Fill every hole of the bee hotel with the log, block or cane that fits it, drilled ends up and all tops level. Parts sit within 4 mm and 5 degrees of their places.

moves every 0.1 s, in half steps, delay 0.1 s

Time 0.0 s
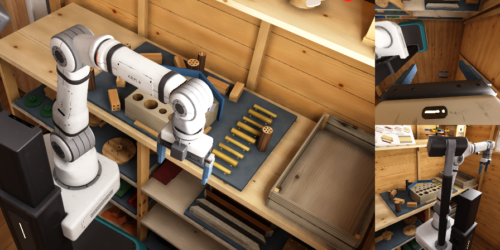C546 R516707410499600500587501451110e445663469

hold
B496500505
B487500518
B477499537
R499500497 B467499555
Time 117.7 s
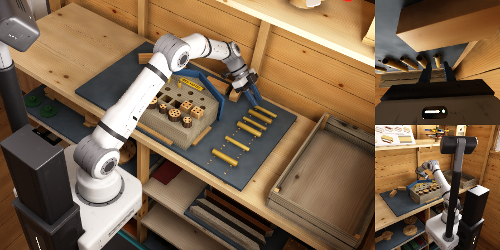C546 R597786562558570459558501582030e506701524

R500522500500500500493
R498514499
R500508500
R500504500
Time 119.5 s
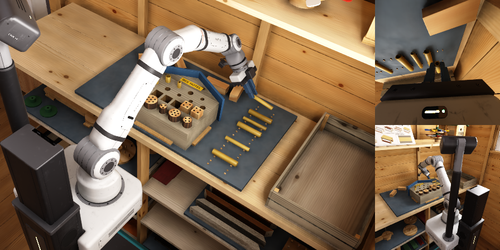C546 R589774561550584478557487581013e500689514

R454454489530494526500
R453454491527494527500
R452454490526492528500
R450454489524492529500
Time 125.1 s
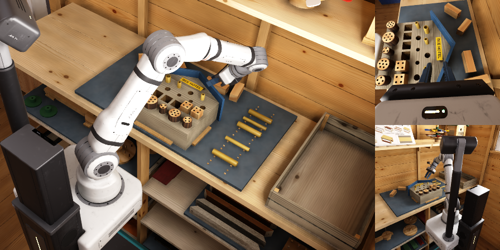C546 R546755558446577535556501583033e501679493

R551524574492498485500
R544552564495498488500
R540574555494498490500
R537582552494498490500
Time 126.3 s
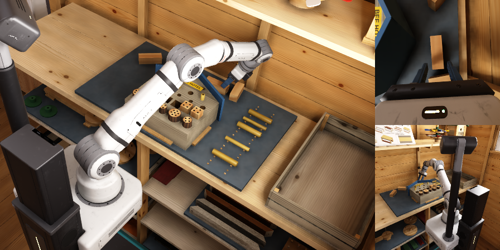C546 R565779584459588524552501585049e517703515

R500536500
R500542500
R500538500500500500493
R500526500
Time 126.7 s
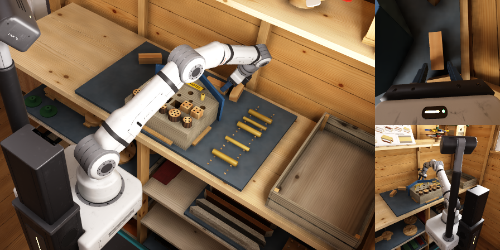C546 R565786584459588524552501585049e518705515

R498516499
R498508499
hold
hold
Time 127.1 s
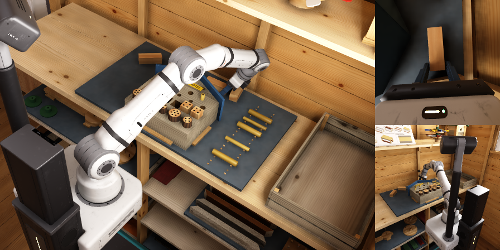C546 R564790584459588524552501585042e519706516

R500498500500500500460
R500498500500500500460
R500500500500500500466
hold
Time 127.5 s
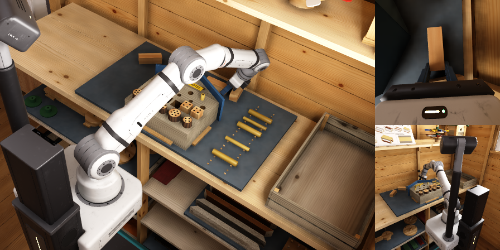C546 R564790584459588524552501585033e519706516

hold
hold
R495464496496500498500
R491428491492500498500
R485406486487500498500
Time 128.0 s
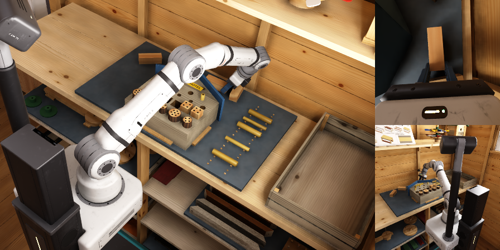C546 R564785583460589522552502585033e518705516

R482402482485498499500
R480400481483498498500
R479402479481498497500
R475422474476496495500
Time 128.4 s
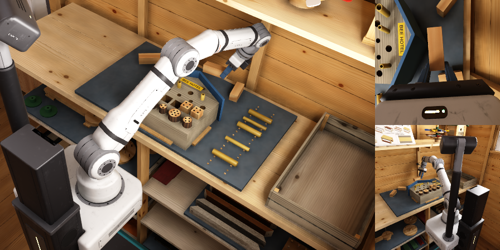C546 R560764580461592511551511585033e512698514

R468444469472496493500
R463458466469496491500
R462464464466496488500
R463470462468496484500
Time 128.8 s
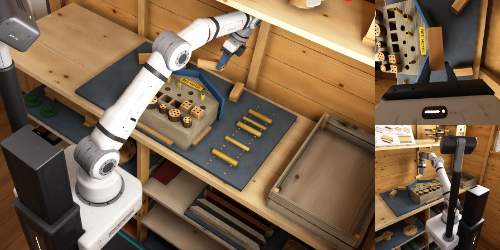C546 R553751573467594490550526582033e506693514

R463472462469496482500
R463476462470496479500
R464484465471496477500
R464488465474496476500
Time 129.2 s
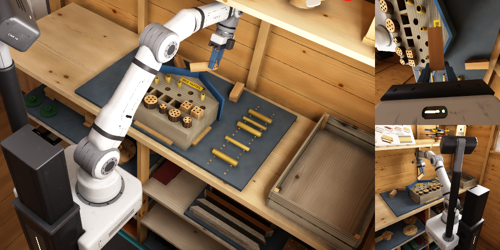C546 R545746565482593467553537576033e496686514

R467490464475496474500
R466490465477496473500
R465492467478494472500
R467492466481494471500
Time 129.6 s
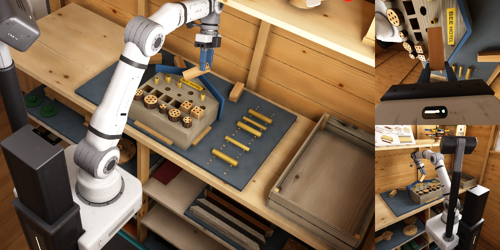C546 R539744558499588452557540572033e485679511

R467490468484494470500
R468490469486492469500
R468492469487492467500
R468492471489492468500
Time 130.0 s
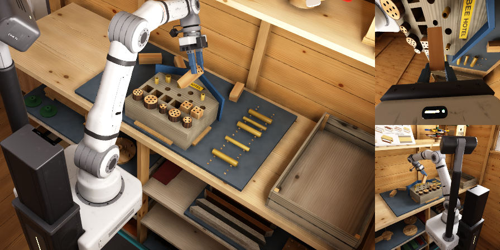C546 R531742550525577441563533570033e475673505

R468492471492490467500
R469492472494490466500
R468494473496490467500
R469494476498488468500
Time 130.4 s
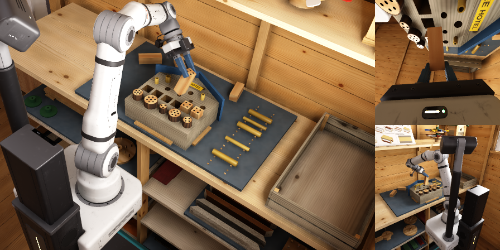C546 R525741544545566440564522573033e466668498

R469494476501486467500
R470496474502488470500
R475502479502490474500
R484520488502492483500
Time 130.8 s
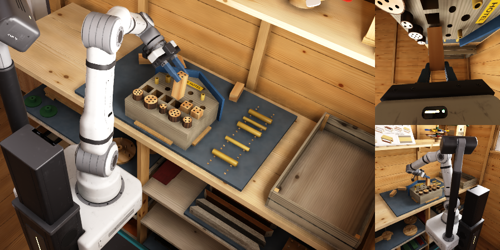C546 R517740538568550446560505580033e459665491

R493534496502496492500
R498526499
hold
hold
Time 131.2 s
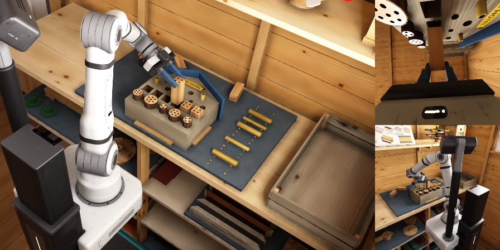C546 R516745538572547449558501582033e458665491

hold
R500510500
R500520500
R500522500
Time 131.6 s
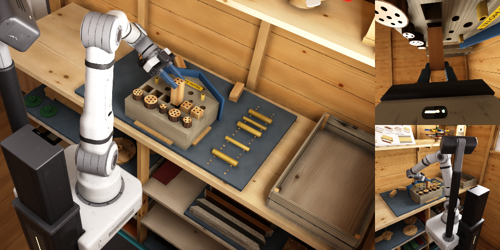C546 R516746537572547449558501582033e458665491

R500516500
R500508500
R500504500
hold
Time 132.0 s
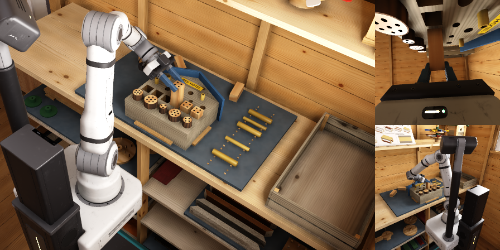C546 R516749537572547449558501582033e458666494

hold
R500524500
R500552500
R500566500
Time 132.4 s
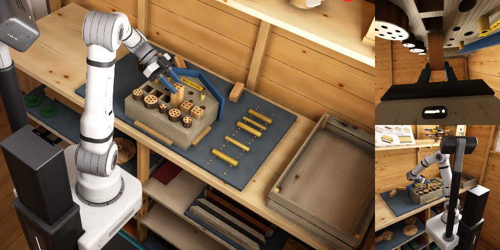C546 R516753537572547449558501582033e459666495

R500566500
R498552499
R500534500
R500516500
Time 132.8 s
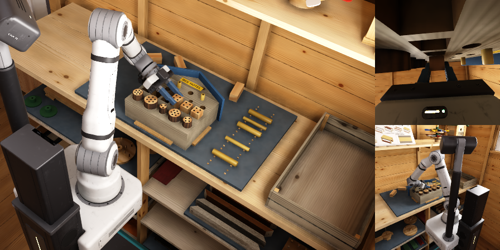C546 R516766537572547449558501582033e460670504

hold
hold
R500500500500500500510
R500500500500500500508
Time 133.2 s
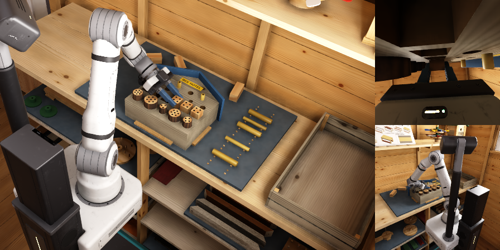C546 R516767537572547449558501582033e461670505

hold
hold
R500482500
R500452500
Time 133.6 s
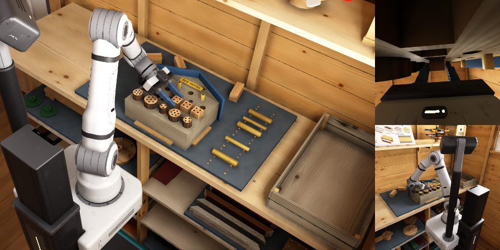C546 R516767537572547449558501582041e461670505

R513442502
R535454506503500504500
R563472513504500506495
R584482519505500507500
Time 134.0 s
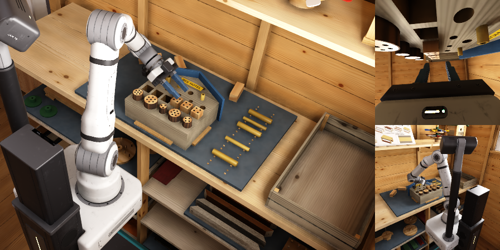C546 R519757538571548449558501582041e461668499

R597488521507500508500
R601492521507500508500
R601494521506498510500
R602498523506498510500
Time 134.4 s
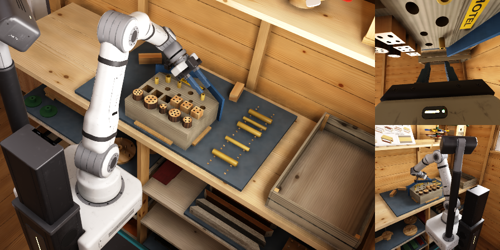C546 R542754543567556451558501581036e468669500

R602500523507500508500
R600504522507500508500
R596516522507498508500
R588534521505498507500
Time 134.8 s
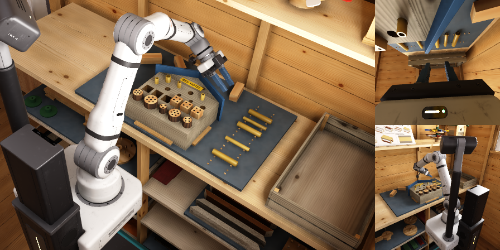C546 R564755547563563454558501581036e479674505

R582552518505498507500
R578564518506498505500
R570570516506500505500
R557578515505500504500
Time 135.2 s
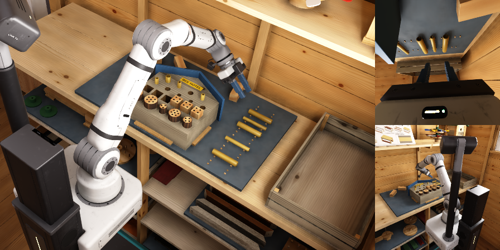C546 R582766551559568457558501582036e491682512

R542576509503498504500
R526564506
R512542503502500501500
R504520502
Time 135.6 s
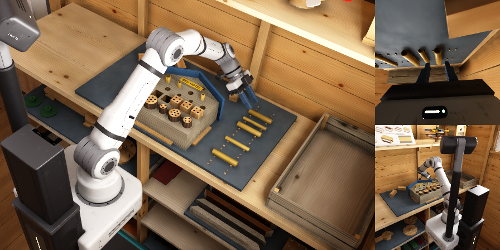C546 R590781553558570458558501582036e501691517

hold
hold
hold
hold
R500512500
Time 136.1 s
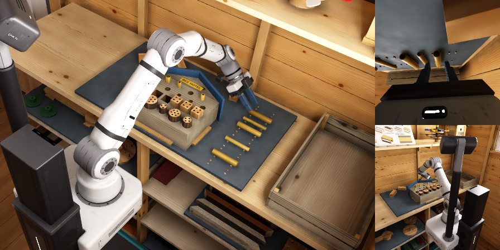C546 R590783553557571459558501582036e502693518

R500524500
R500528500
R499526502500500500493
R500520500
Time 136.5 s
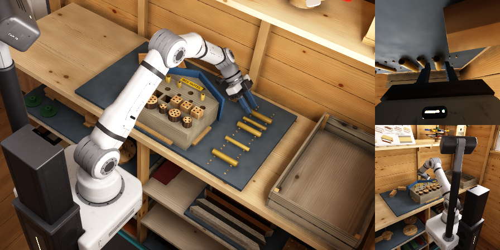C546 R590787553557571459558501582036e503694519

R500512500
hold
hold
R500498500500500500471
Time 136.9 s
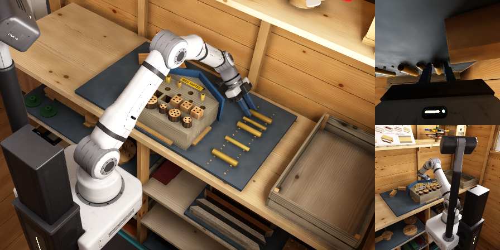C546 R590790553557571459558501582029e504696520

hold
hold
hold
R500500500
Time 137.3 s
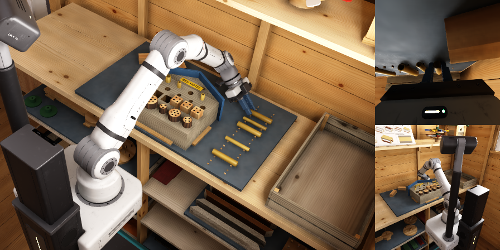C546 R590790553557571459558501582019e504696520

hold
hold
R495466496502498501500
R492432489503498504500
R476420472506500510500
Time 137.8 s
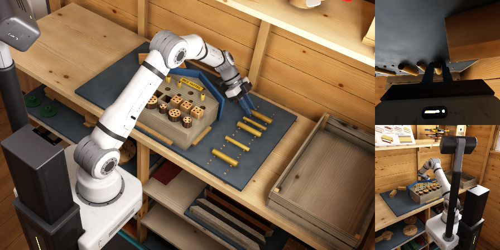C546 R590789553557571459558501582019e503694519

R461430457509498518500
R445442444512496526500
R433450436516496532500
R429456441518496536500
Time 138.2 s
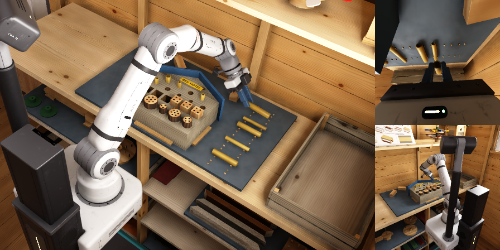C546 R582772544549580465556502583019e495681506

R428458447518496536500
R427458458516496535500
R427456467516496535500
R427456476518496536500
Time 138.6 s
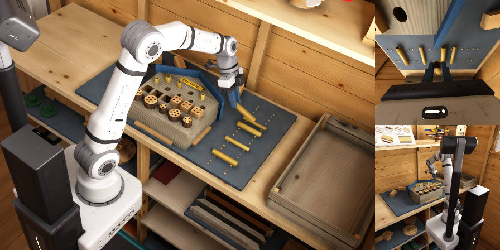C546 R569763534530592477552504585019e484670491

R428456483518494536500
R427456494518494536500
R427454500516496535500
R427454509516496535500
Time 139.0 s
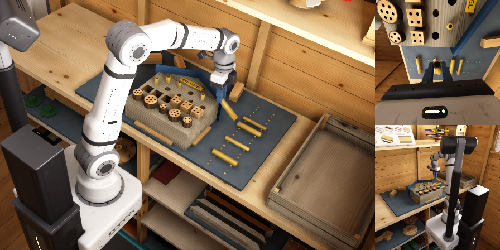C546 R551752529503600492547505588019e476666482

R427454518518496536500
R429456528517494537500
R430458535517494537500
R428470543518496536500
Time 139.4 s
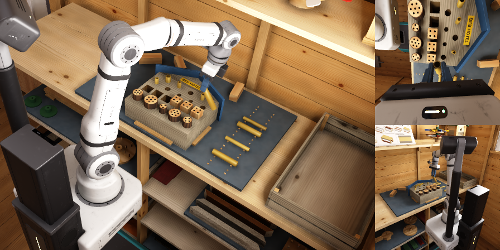C546 R535742532477597505543505590019e472664478

R428480552518496536500
R428490561518494536500
R432498567516494535500
R435512569516496532500
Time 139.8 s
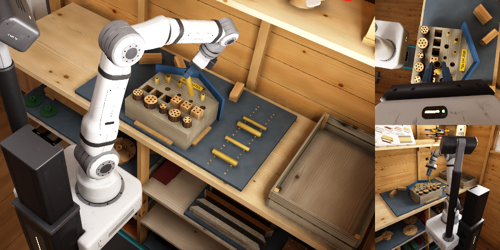C546 R519737543453587516538503592019e473665480

R444528564515498529500
R458536553511498523500
R472538540508498515500
R485524522
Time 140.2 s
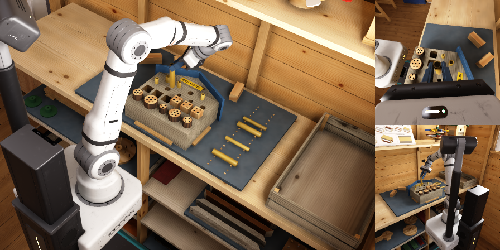C546 R507742556436573523535502594019e477667486

R495508506501500503500
hold
hold
R503512499
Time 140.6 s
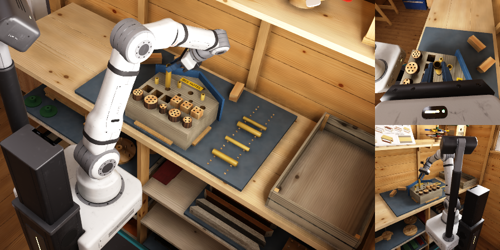C546 R505745559433570524535501594019e479668488

R503520499
R501522498
R500516500
R500508500
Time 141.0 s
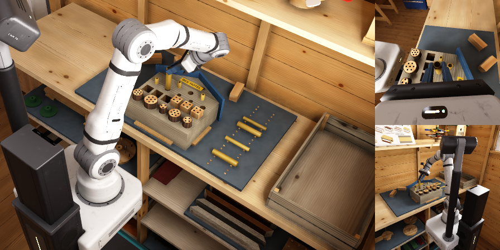C546 R505749559433570524535501594019e480668489

hold
hold
hold
R500526500
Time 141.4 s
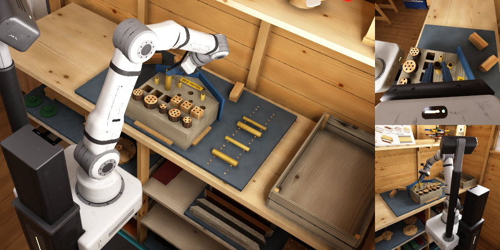C546 R505750559433570524535501594019e480668489

R500552500
R500568500
R501566498
R501552498
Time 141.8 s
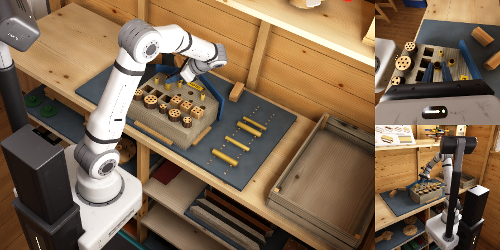C546 R505761559433570524535501594019e484670492

R500534500
R500516500
R500504500
hold
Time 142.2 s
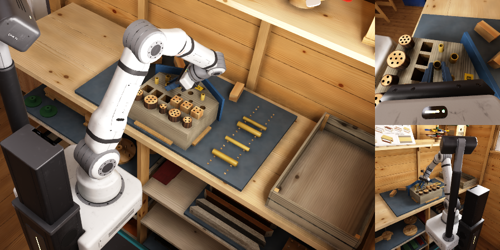C546 R505767559433570524535501594019e487672494

hold
R500500500500500500510
R500500500500500500509
hold
hold
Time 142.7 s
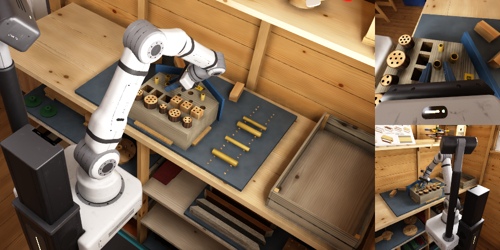C546 R505767559433570524535501594028e487672494

R500482500
R500452500
R501440512495504496500
R505454531489512490500
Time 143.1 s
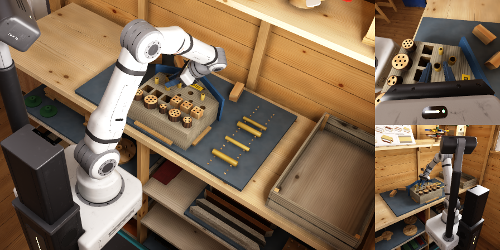C546 R505763559433570524535501594028e485671493

R507472550485518486521
R509482560481520484500
R509486564480522481500
R510492565480524481500
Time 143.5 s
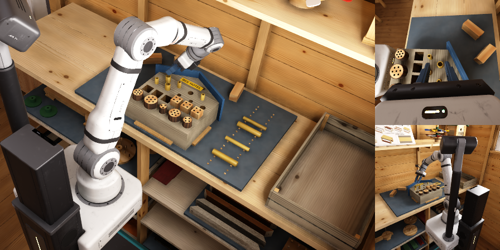C546 R507755570445581522548508588041e481670494

R511500563480524481500
R510506563480524481500
R510508563480522481500
R510510563480522481500
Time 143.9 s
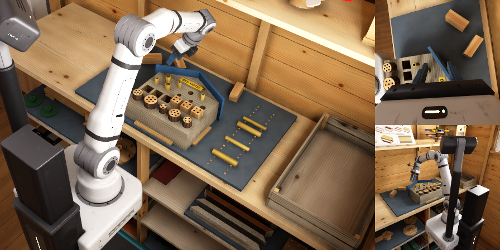C546 R509755584461591517564513576049e480672501

R510514563480524481500
R510518563482524482500
R510524561482524482500
R510532561480524481500
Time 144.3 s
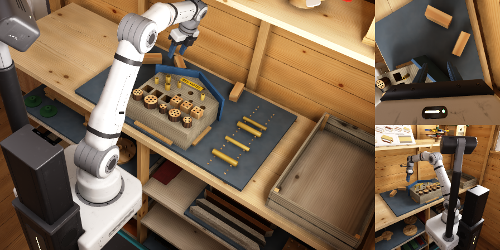C546 R511759598477597508578514562049e480678512

R509536560480522481500
R509538560480522481500
R509538560480524481500
R509540560480524481500
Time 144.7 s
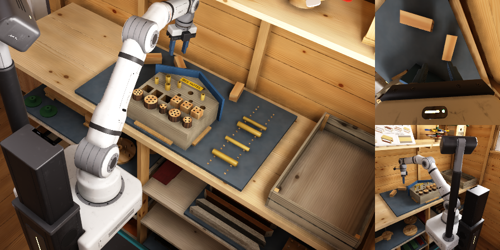C546 R513767611491599495589510545049e481689528

R509540558480522481500
R509540555482520482500
R507538546485516486500
R505536531489512490500
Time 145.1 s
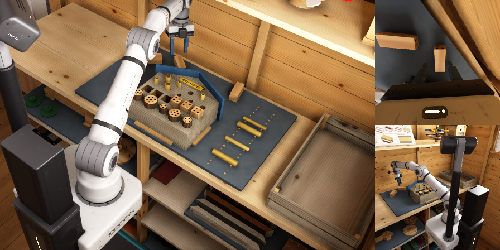C546 R515776624503598481596503529049e482709545

R503528517495508493500
R501512507
hold
hold
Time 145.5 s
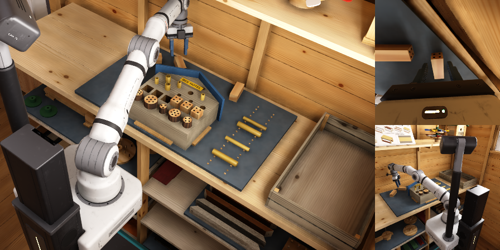C546 R516780627506597477597500524049e482722552

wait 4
R500498500
hold
hold
hold
R500518500
R500536500
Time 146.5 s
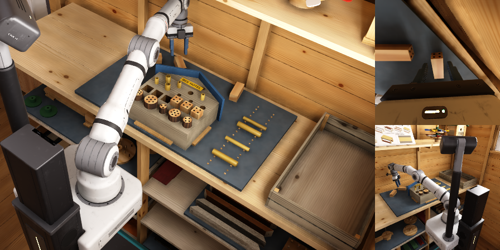C546 R516780627506597477597500525049e482722552

R498542499
R500538500500500500493
R500528500
R501516498
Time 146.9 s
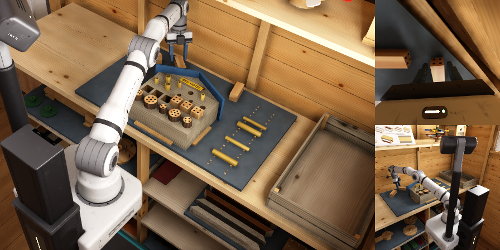C546 R516787627506597477597500525049e482723552

R500506500
R500500500
hold
R498500499500500500460
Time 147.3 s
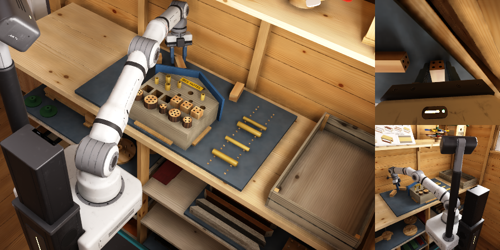C546 R516791627506597477597500525042e483723553

R498500499500500500460
R500500500500500500466
hold
hold
hold
